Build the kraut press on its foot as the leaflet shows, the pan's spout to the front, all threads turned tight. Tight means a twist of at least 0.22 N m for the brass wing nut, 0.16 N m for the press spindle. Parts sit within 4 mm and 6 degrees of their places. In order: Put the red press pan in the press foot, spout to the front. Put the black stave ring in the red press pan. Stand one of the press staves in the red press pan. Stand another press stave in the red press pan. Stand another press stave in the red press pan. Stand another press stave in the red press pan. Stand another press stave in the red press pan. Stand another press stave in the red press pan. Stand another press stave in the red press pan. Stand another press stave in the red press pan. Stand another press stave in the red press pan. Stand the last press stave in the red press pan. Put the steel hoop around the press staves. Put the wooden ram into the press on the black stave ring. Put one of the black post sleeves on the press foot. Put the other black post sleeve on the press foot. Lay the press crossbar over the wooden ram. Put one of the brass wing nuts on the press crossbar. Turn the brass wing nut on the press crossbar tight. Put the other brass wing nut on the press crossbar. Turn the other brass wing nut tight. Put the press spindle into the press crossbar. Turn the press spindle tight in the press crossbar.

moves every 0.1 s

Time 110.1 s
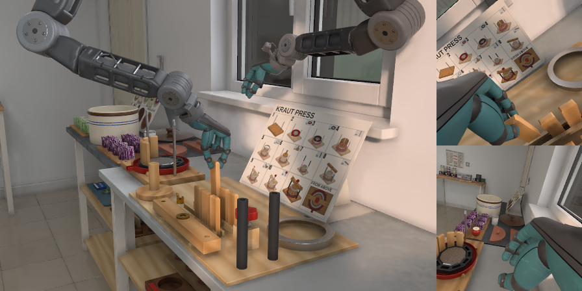C513 R525540612455589506471480593020t515529624i523564625m506564626r490540566e603490512 L498574524501600500414500450007t515467624i523444625m506444626r490459557e393496525

L497460519500496500500
L495475534500494500500r500499499
L492488547500491500500
L490494553500489500500
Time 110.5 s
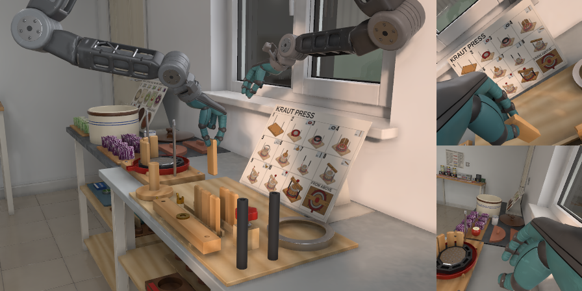C513 R525540612455589506471479593020t515529624i523564625m506564626r490540566e603490512 L496565539500600500419500441007t515466624i523444626m506444626r490458556e388494529

L489496555501489500500e494497519
L488497556501489500500
L487497556500489500500
L486497555500489500500
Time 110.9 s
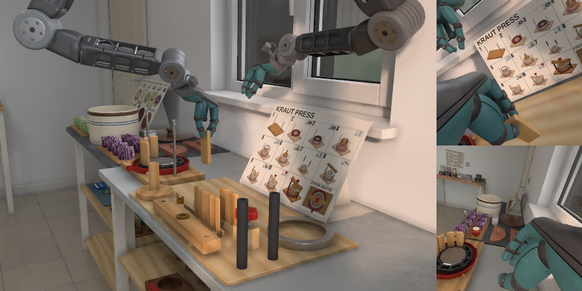C513 R525540612455589506471479593020t515529624i523564625m506564626r490540566e603490512 L490564562500600500430500429007t515466624i523444626m506444626r490458556e385492537

L485497555501489500500
L484497555501488500500e496496519
L483497554500488500500
L482497554500489500500
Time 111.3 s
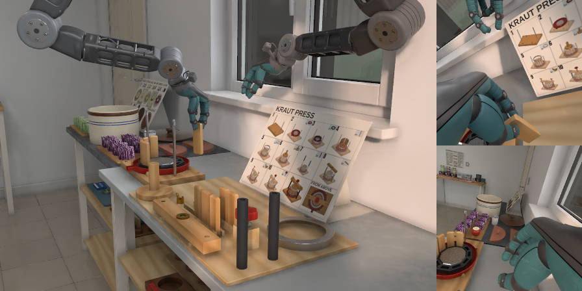C513 R525540612455589506471479593020t515529624i523564625m506564626r490540566e603490512 L483563585500600500443500418007t515466624i523444626m506444626r490458556e383491544

L480497553500489500500
L478497553500489500500
L477497552500489500500
L476497551501489500500
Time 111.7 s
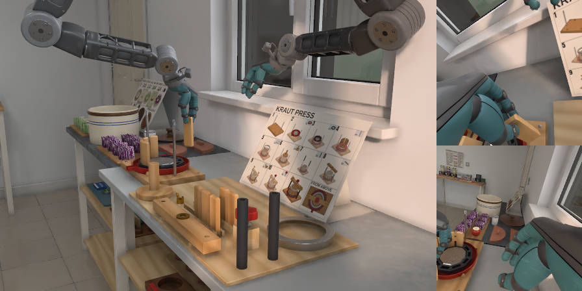C513 R525540612455589506471479593020t515529624i523564625m506564626r490540566e603490512 L474562607500600500456500410007t515466624i523444626m506444626r490458556e382489551

L475497550501489500500e498494517
L474497550500488500500
L473497551500488500500
L472497549500489500500
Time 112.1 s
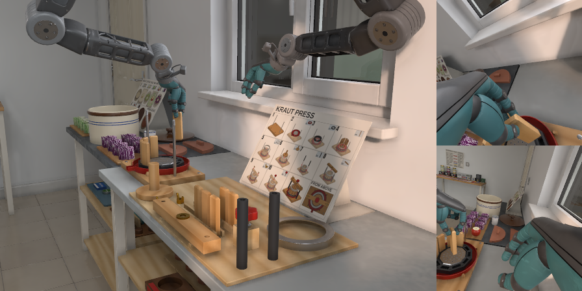C513 R525540612455589506471480593020t515529624i523564625m506564626r490540566e603490512 L462561629500600500472500404007t515466624i523444626m506444626r490458556e381486557

L471497548501489500500
L471497548501489500500
L474502544500490500500
L478512536500492500500
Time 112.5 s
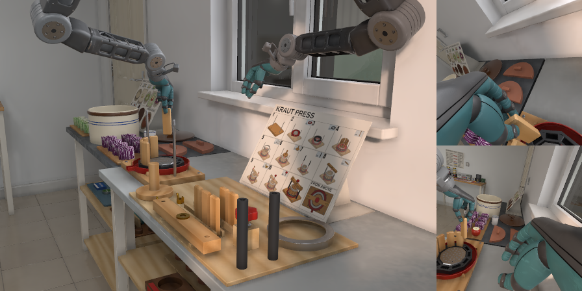C513 R525540612455589506471479593020t515529624i523564625m506564626r490540566e603490512 L451561648500600500487500401007t515466624i523444626m506444626r490458556e383485563

L485527524500494500500t501486495r500499499e514505510
L493541512
L497543505
L500535499
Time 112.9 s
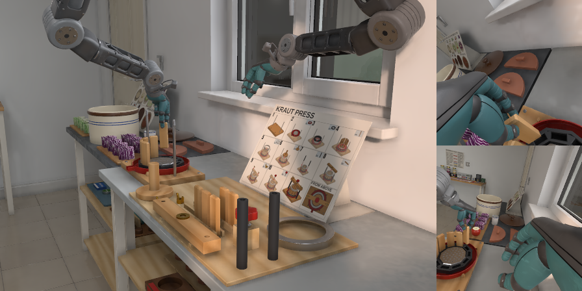C513 R525540612455589506471480593020t515529624i523564625m506564626r490540566e603490512 L447577653500600500491500400007t515466624i523444626m506444626r490457555e390489566

L500520499
L500508500
L500502500
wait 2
L500500500500500501500
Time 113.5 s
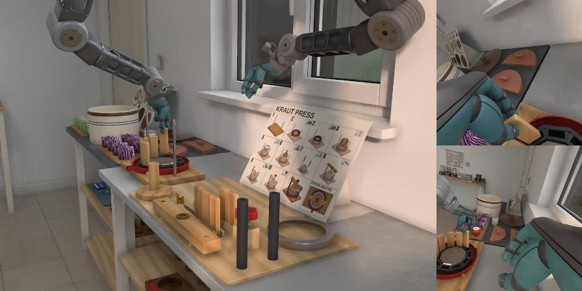C513 R525540612455589506471480593020t515529624i523564625m506564626r490540566e603490512 L448580653500600501491501400007t515466624i523444626m506444626r490457555e393491566

L502501502
L503502503500500502500
L503504502
L502505501500501501500
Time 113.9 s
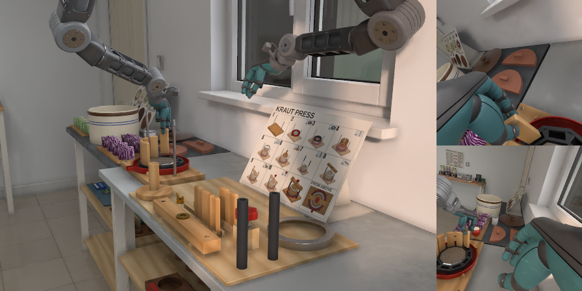C513 R525540612455589506471480593020t515529624i523564625m506564626r490540566e603490512 L448581654498600501491500400007t515466624i523444626m506444626r490457555e395492567

L501505500
L500505501
L500506500
L500506500
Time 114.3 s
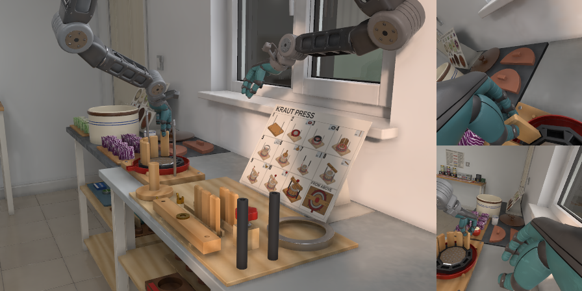C513 R525540612455589506471480593020t515529624i523564625m506564626r490540566e603490512 L448584654498600501490500401007t515466624i523444626m506444626r490457555e397492567

L500505500
L500505500
L500506500
L500506500
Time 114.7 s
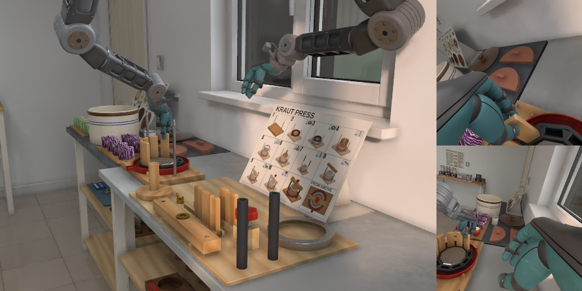C513 R525540612455589506471480593020t515529624i523564625m506564626r490540566e603490512 L448586654498600501490500401007t515466624i523444626m506444626r490457555e398493567

L500505500
L499505500
L500504500
L500503500
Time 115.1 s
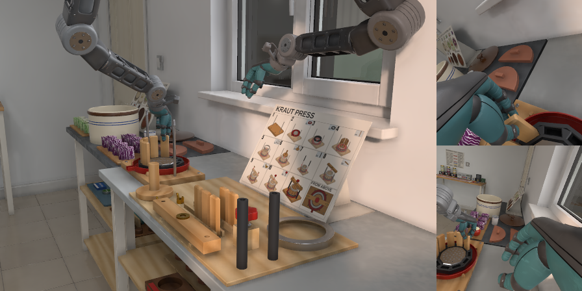C513 R525540612455589506471480593020t515529624i523564625m506564626r490540566e603490512 L448588654498600501490501401007t515466624i523444626m506444626r490457555e399493567

hold
L500500499
hold
hold
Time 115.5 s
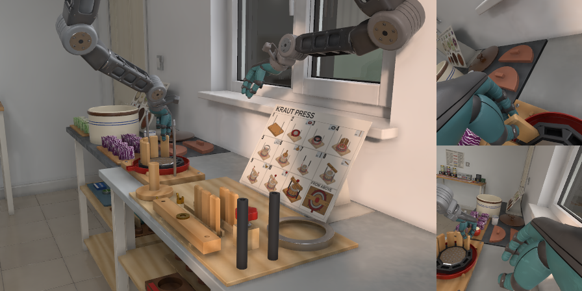C513 R525540612455589506471480593020t515529624i523564625m506564626r490540566e603490512 L448588654498600501490501401007t515466624i523444626m506444626r490457555e399493567

hold
Lt500486496m500507496
hold
Lt500489497i499506498m500506497
Lt500496499i500502499m500502499
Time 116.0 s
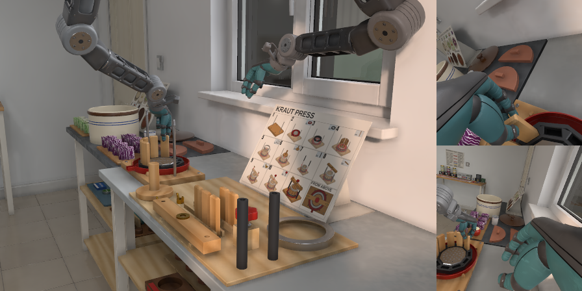C513 R525540612455589506471480593020t515529624i523564625m506564626r490540566e603490512 L448588654498600501490500401007t515467624i523444626m506444625r490457555e399493567

Lt500501500i500499500m499499500
Lt500503500i500497500m499497500
Lt500504500i500495500m500495500
Lt501508500i500489500m500489500r500502504
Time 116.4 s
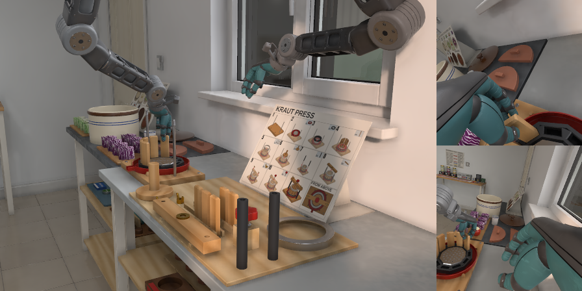C513 R525540612455589506471480593020t515529624i523564625m506564626r490540566e603490512 L448588654498600501490500401014t514470624i523441625m506441625r490457555e399493567

Lt501505500i500491500m500491500r500501505
Lt500502500m500495500r500501506
Lt500499500r500501506
Lr500501505
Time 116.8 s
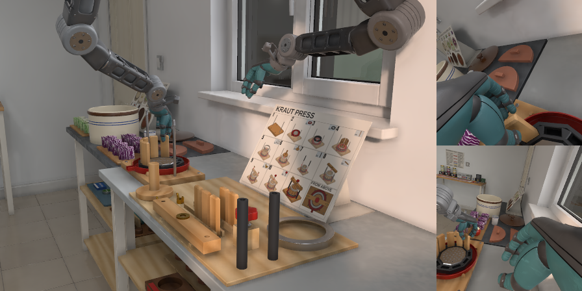C513 R525540612455589506471480593020t515529624i523564625m506564626r490540566e603490512 L448588654498600501490500401027t515474624i523433625m506433625r490459562e399493567

L500499499r500501503
L500492499r500501502
L501485499t500501500i500499500m500499500
L507479494500501500500
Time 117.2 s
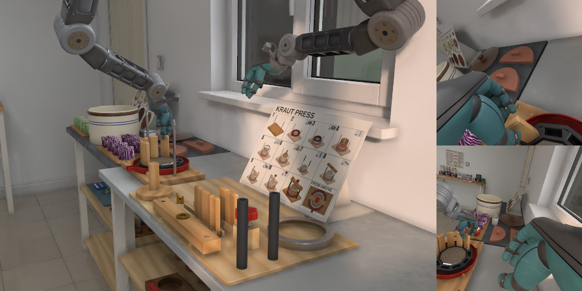C513 R525540612455589506471480593020t515529624i523564625m506564626r490540566e603490512 L449585653498600501490501401026t515474624i523432625m506432625r490460566e397493567

L516479486500503500500
L528486474500506500500
L536495466500508500500
L539500459499510500500
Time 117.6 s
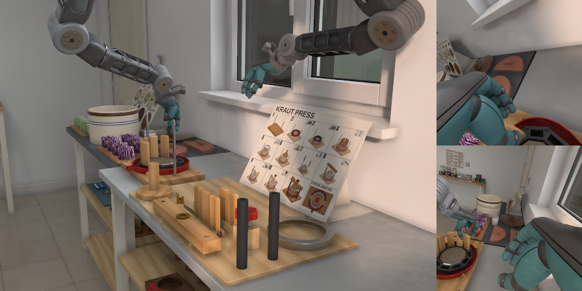C513 R525540612455589506471480593020t515529624i523564625m506564626r490540566e603490512 L459579644498600501482501402028t515475624i523432625m506432625r490460566e395493562

L536501457499510500500e501505488
L530501454500511500500e498503486
L526502450500511500500e496503483
L521502447499511500500e493502481
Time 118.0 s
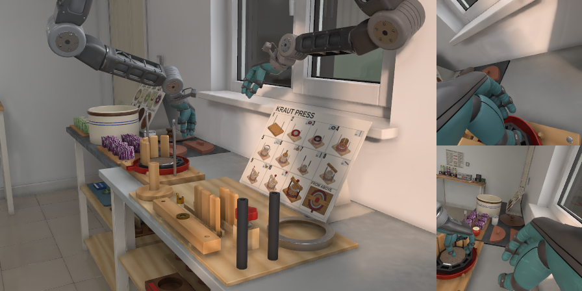C513 R525540612455589506471480593020t515529624i523564625m506564626r490540566e603489512 L473579625498600501467500406028t515475624i523431625m506432625r490460566e395495556

L518502446499511500500e492501481
L514501446500511500500e491499480
L512502444500511499500e491498479
L511502444499511499500e491498480
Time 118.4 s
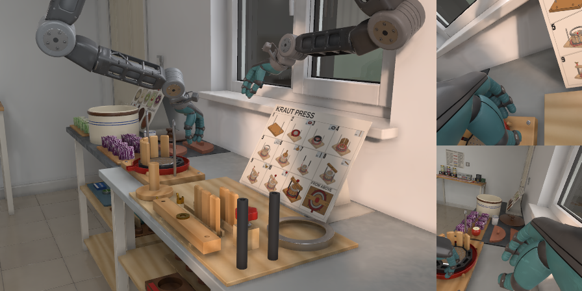C513 R525540612455589506471480593020t515529624i523564625m506564626r490540566e603489512 L480579602499600501453500412028t515475624i523431625m506432625r490460566e391495547

L510502444499511500500e492498481
L509502444499511500500e493498481
L508502444500511500500e494498480
L507502444500510500500e494497480
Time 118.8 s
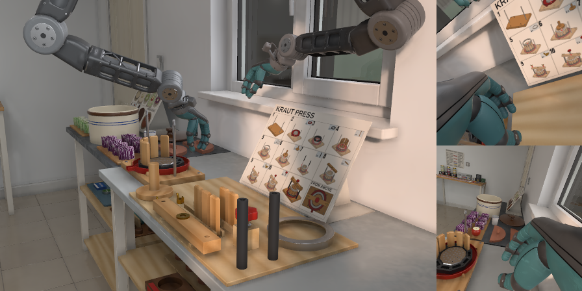C513 R525540612455589506471480593020t515529624i523564625m506564626r490540566e603490512 L484580578499600501439500421028t515475624i523431625m506432625r490460566e388494539

L506502444499510500500
L505502444499511500500
L504502444500511500500
L504502443500511500500
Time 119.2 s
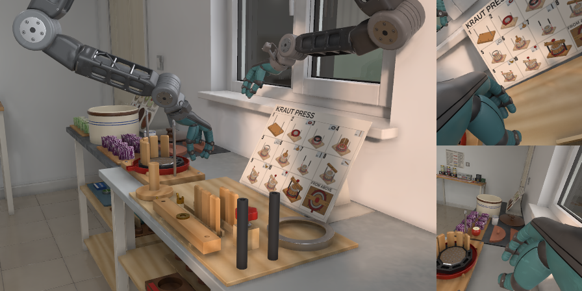C513 R525540612455589506471480593020t515529624i523564625m506564626r490540566e603489512 L486580554499600501428500431028t515475624i523431625m506432625r490460566e387493530

L504501443500511499500e498497483
L503501443499511499500e499497485
L502502444499510500500e501498484
L503502449500509500500
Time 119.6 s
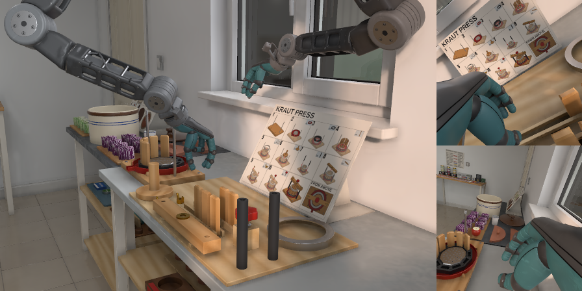C513 R525540612455589506471480593020t515529624i523564625m506564626r490540566e603490512 L488581530500600500418500443028t515475624i523431625m506432625r490460566e386492523

L503502456500508500500
L501506470499506500500
L500510485
L500509496500501500500
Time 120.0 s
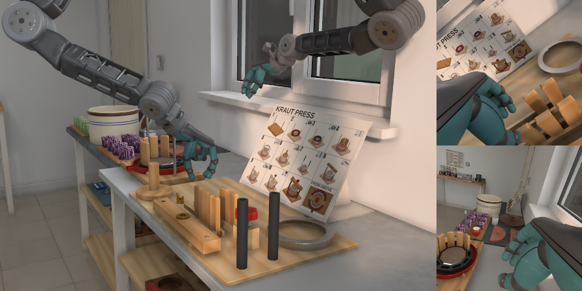C513 R525540612455589506471480593020t515529624i523564625m506564626r490540566e603490512 L488583517500600500413500450028t515475624i523431625m506432625r490460566e388492518

hold
hold
hold
L498507501
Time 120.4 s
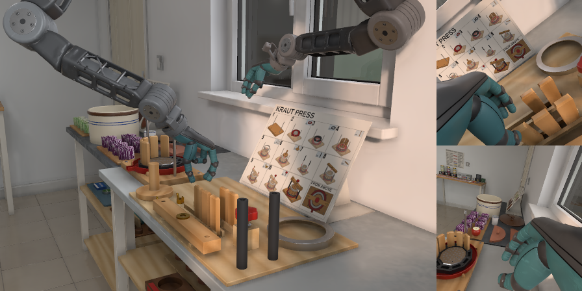C513 R525540612455589506471480593020t515529624i523564625m506564626r490540566e603490512 L489584516500600500413500450028t515475624i523431625m506432625r490460566e388492518

L496515501t500495500i500505500m500505500
L496519501
L498518500t500495500i500506500m500505500
L500512500t500496500i500506500m500505500
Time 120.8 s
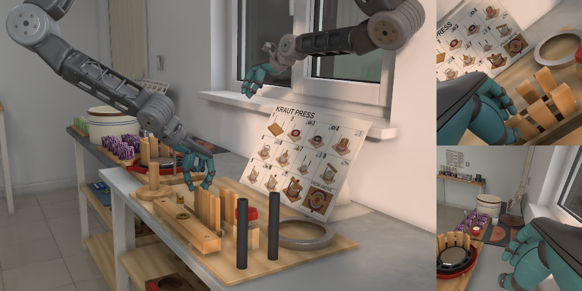C513 R525540612455589506471480593020t515529624i523564625m506564626r490540566e603490512 L487591517500600500413500450018t515470624i523437626m506437625r490460566e390493517

Lt500496500i500506500m500505500
Lt500496500i500506500m500505500
Lt500496500i500506500m500505500
Lt500501500i500501500m500506500
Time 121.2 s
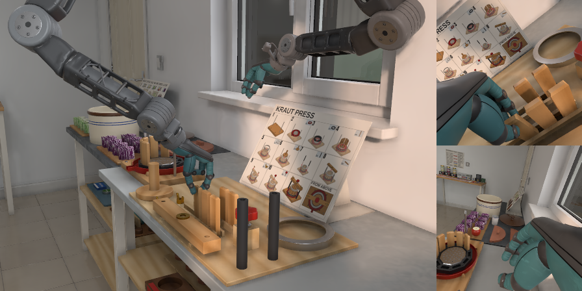C513 R525540612455589506471480593020t515529624i523564625m506564626r490540566e603490512 L487592517500600500413500450009t515467625i524443626m506442626r490460566e391494517

Lt500496499i500503499m500502499
Lt501489497i499505498m500502498r500499498
Lt501483495i499507498m500504497r500500497
Lt501484495i498507497m500506497r500500497
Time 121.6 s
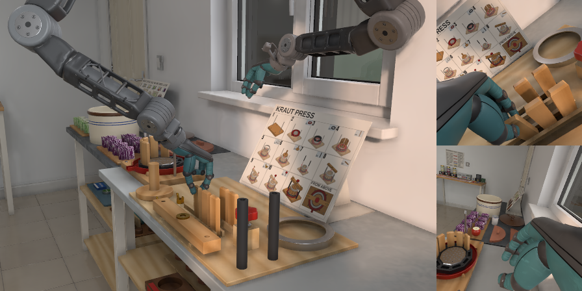C513 R525540612455589506471480593020t515529624i523564625m506564626r490540566e603490512 L487592517500600500413500450008t515466624i524444626m506443626r490460564e391494517

Lt501484495i498509497m499508497r500500497
L500498500r500500497
L500492500t502485495r500500497
L500482500r500500497e491496505
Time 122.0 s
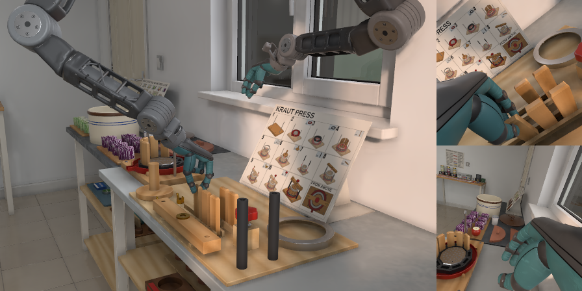C513 R525540612455589506471480593020t515529624i523564625m506564626r490540566e603490512 L487591517500600500413500450007t515466625i524444626m506443626r490460560e390493517

L500468500
L500455501r500499497
L499451503
L499455511
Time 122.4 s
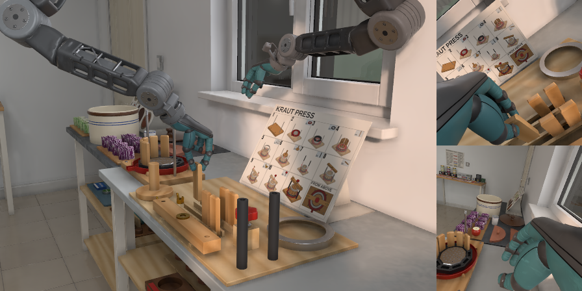C513 R525540612455589506471480593020t515529624i523564625m506564626r490540566e603490512 L487574517500600500413500450007t515466625i524444626m506443626r490459557e383489519

L500469527500498500500r500499499
L500482541500497500500e493499522
L499492551500496500500e495501527
L498496555500496500500e497501528
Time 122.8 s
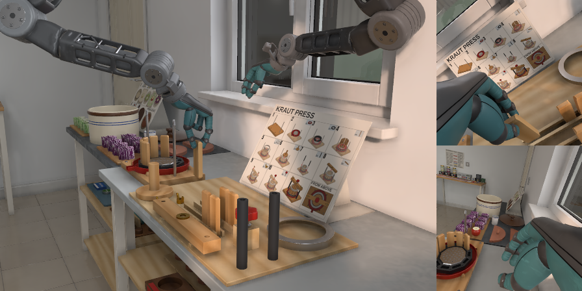C513 R525540612455589506471479593020t515529624i523564625m506564626r490540566e603490512 L487565533500600500415500447007t515466625i524444626m506443626r490458556e379487526

L498497556500496500500e498500528
L498497557501496500500e498500528
L496497557501496500500
L494497556500496500500
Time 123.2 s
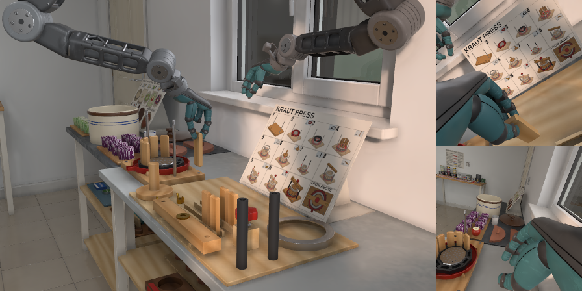C513 R525540612455589506471480593020t515529624i523564625m506564626r490540566e603490512 L485564556500600500418500443007t515466625i524444626m506443626r490458556e379487538

L493497555500496500500
L493497555500496500500
L491497555500496500500
L489497555500496500500e498491528
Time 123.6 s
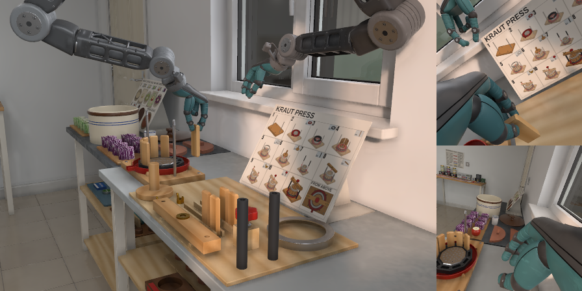C513 R525540612455589506471479593020t515529624i523564625m506564626r490540566e603490512 L482563579500600500421500438007t515466625i524444626m506443626r490458556e378485549

L488497555500496500500
L486497555500496500500
L485497553500496499500
L483497553501496499500
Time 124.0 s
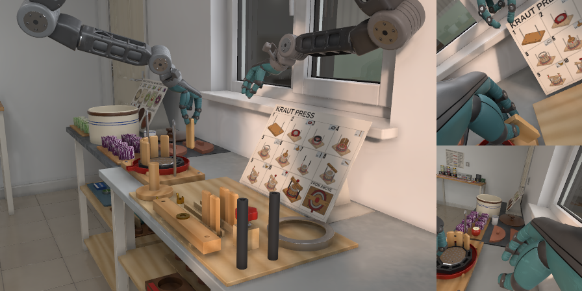C513 R525540612455589506471479593020t515529624i523564625m506564626r490540566e603489512 L476562602500600500425500434007t515466624i524444626m506443626r490458556e377481559

L482497553501496500500
L481497553500496500500
L481496552500496500500
L480497552500496500500
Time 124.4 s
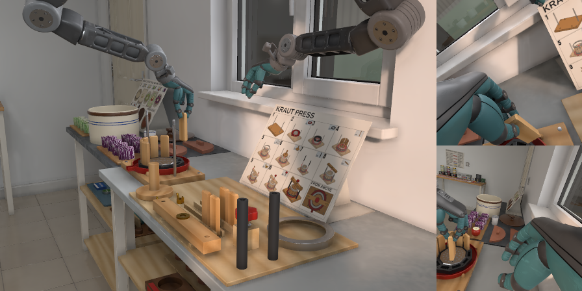C513 R525540612455589506471479593020t515529624i523564625m506564626r490540566e603489512 L468561624500600500429500429007t515466624i524444626m506443626r490458556e377477568

L479497551500496500500
L479499550500496500500
L483509541501497500500
L488522529501498500500e513502515
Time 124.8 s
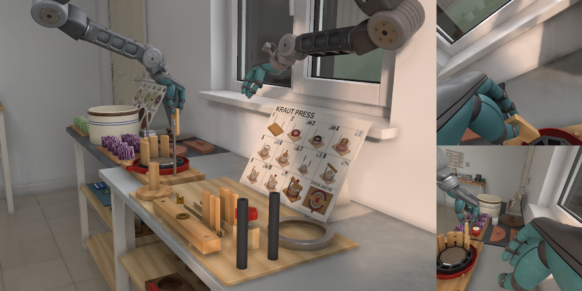C513 R525540612455589506471479593020t515529624i523564625m506564626r490540566e603489512 L459561645500600500433501426007t515466624i524444626m506443626r490458556e380474576

L493536515e517509510
L497543507
L500539500
L500526499
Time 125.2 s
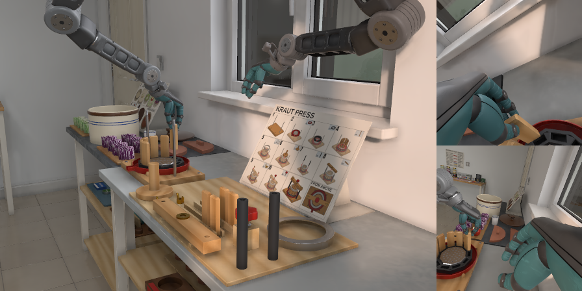C513 R525540612456589506471480594020t515529624i523564625m506564626r490540566e603490512 L458577649501600500434501425007t515466624i524444626m506443626r490458556e387479579

L499512500
hold
hold
hold
L501501500499499500500
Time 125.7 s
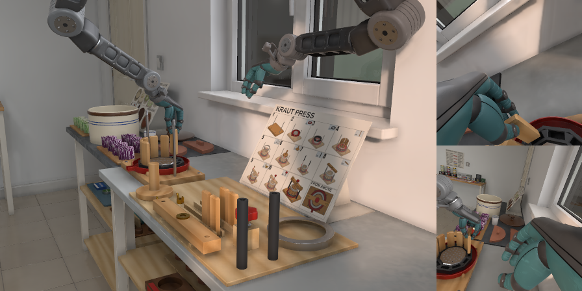C513 R525540612455589506471480593020t515529624i523564625m506564626r490540566e603490512 L458580649500600501434501425007t515466624i524444626m506443626r490458556e389480579

L501503501499498500500
L501504501
L501504500500499501500
L501505500
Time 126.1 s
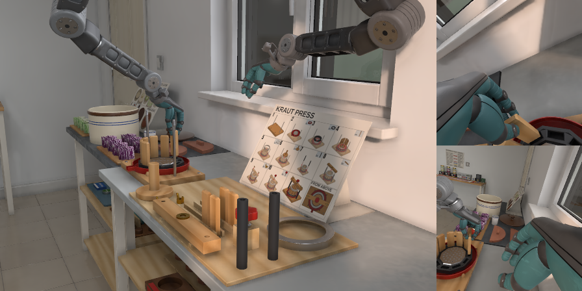C513 R525540612455589506471480593020t515529624i523564625m506564626r490540566e603490512 L458582649500600500435500424007t515466624i524444626m506443626r490458556e390481579

L500505500
L499506500
L500505500
L501505500
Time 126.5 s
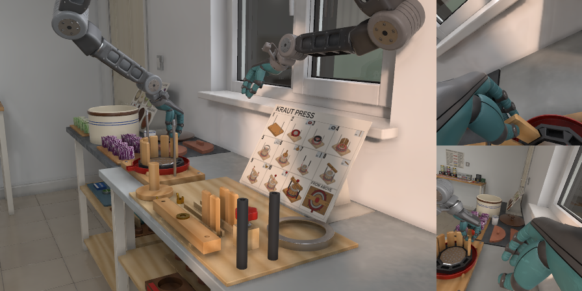C513 R525540612455589506471480593020t515529624i523564625m506564626r490540566e603490512 L458584649500600500435500424007t515466624i524444626m506443626r490458556e392482579

L500505500
L500506500
L500505500
L500505500
